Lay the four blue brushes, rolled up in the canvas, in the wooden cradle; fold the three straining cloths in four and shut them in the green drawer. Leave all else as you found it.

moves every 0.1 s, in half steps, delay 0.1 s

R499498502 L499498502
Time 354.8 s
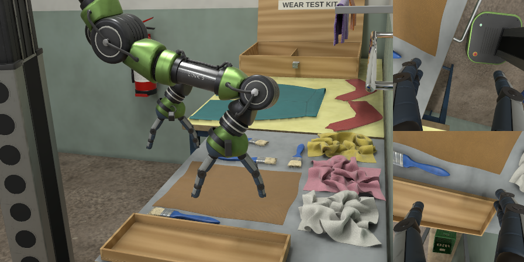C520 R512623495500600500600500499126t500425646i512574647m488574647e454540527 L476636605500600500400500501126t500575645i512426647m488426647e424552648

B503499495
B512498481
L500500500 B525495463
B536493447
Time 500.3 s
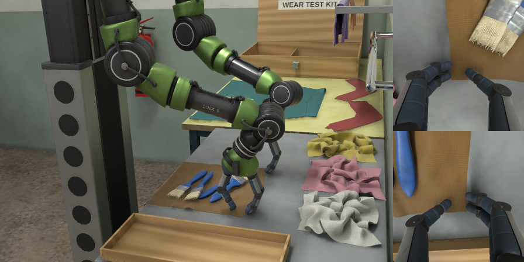C520 R521646519500600500594500467025t500479646i512520646m488520646e460552521 L541646576500600500405500533024t500521645i512480647m488480647e496552617

hold
hold
R496498501
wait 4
R498500501 L498500501
R498504501 L498504501
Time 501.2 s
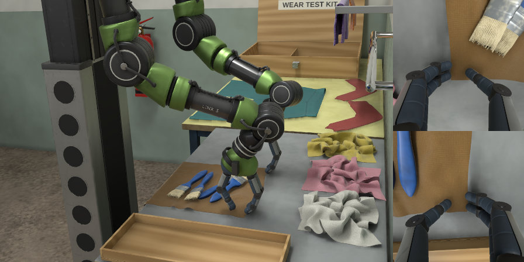C520 R521646519500600500594500467025t500479646i512520646m488520646e460552522 L541646576500600500405500533024t500521645i512480647m488480647e496552617

R498506501 L498506501
R498506501 L498508501
R498508501 L498508501
R500506500
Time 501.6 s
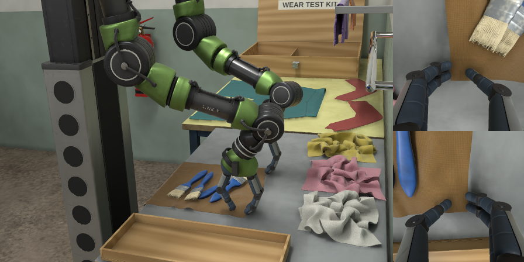C520 R521646519500600500594500467024t500479645i512520646m488520646e460552521 L541646576500600500405500533024t500521645i512480647m488480647e497552617

L498506501
R500504500
Lt500501501
Li500499500
Rt500499501
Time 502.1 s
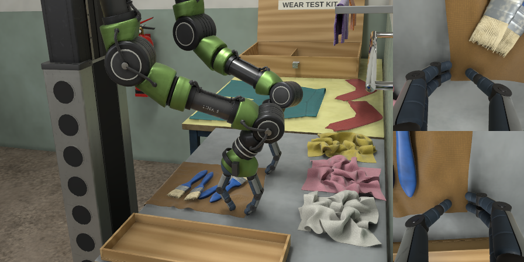C520 R521646519500600500594500467024t500479645i512520646m488520646e461552521 L541646576500600500405500533024t500521645i512480646m488480647e497552617

hold
Rt500503500i500496500m500497500 Lt500497500i500503500m500504500
Rt500504500m500496500 L498504501t500496500i500504500m500505500
Rt500504500i500495500m500496500 Li500504500
Rt500504500i500495500m500496500 Lt500496500i500504500m500505500
Rt500504500i500495500m500496500 Lt500496500i500504500m500505500
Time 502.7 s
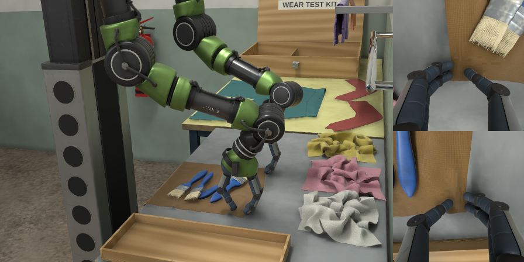C520 R521646519500600500594500467018t500482645i512517646m488517646e461552521 L541646576500600500405500533018t500518645i512483646m488483646e497552617

R498502501i500495500m500496500 Li500504500m500505500
Rt500503501i500495500m500496500 Lt500496500i500504500m500505500
Rt500503501i500495500m500496500 Li500504500m500505500
R498504501t500504500i500495500m500496500 Lt500496500i500504500m500505500
